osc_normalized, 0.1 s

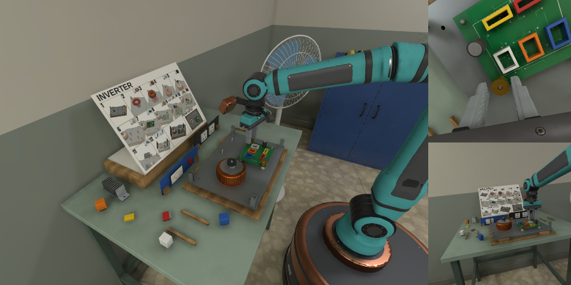R 525 228 889, 0 -1 -100, -9 100 -1, 31. Base. Camera 77 818 1385, 62 -53 -58, -66 -75 -1

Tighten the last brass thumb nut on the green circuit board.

[0.000, -0.004, -0.001, 0.002, 0.000, 0.341, 0.43, 0.000, 0.000, 0.000]
